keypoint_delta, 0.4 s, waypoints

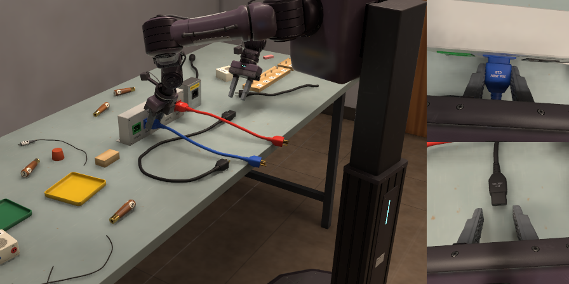R 84 761 1861, -32 82 -48, -83 0 56, 42. L -206 781 1671, -36 90 24, 56 0 83, 33. Base. Camera 834, 0 45 89, 100 0 0

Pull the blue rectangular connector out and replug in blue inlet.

R500500500 L484499512474495476510495531 B500500500
